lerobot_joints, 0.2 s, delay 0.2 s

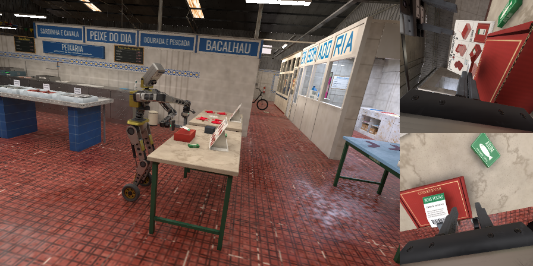R joints 98 24 -106 77 100 -80 52, 520 -116 196, 0 0 -100, 0 -100 0, 40. L joints 46 13 -104 98 134 96 -167, 448 -8 131, 100 0 0, 0 0 -100, 0. Torso joints 445. Base. Camera 1049 -2252 711, -16 95 -26, 98 20 10
{"right_j1.pos": 98.3, "right_j2.pos": 23.9, "right_j3.pos": -105.9, "right_j4.pos": 77.3, "right_j5.pos": 100.3, "right_j6.pos": -79.6, "right_j7.pos": 51.5, "right_grip.pos": 37, "left_j1.pos": 45.6, "left_j2.pos": 13.0, "left_j3.pos": -103.7, "left_j4.pos": 98.2, "left_j5.pos": 133.6, "left_j6.pos": 96.2, "left_j7.pos": -167.0, "left_grip.pos": 0, "t1.pos": 444.6, "forward.pos": 0.0, "left.pos": 0.0, "turn_left.pos": 0.0}

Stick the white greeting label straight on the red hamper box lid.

{"right_j1.pos": 98.3, "right_j2.pos": 23.9, "right_j3.pos": -105.9, "right_j4.pos": 77.3, "right_j5.pos": 100.3, "right_j6.pos": -79.6, "right_j7.pos": 51.5, "right_grip.pos": 37, "left_j1.pos": 45.5, "left_j2.pos": 12.6, "left_j3.pos": -103.5, "left_j4.pos": 97.9, "left_j5.pos": 133.7, "left_j6.pos": 96.0, "left_j7.pos": -167.2, "left_grip.pos": 0, "t1.pos": 444.7, "forward.pos": 0.0, "left.pos": 0.0, "turn_left.pos": 0.0}
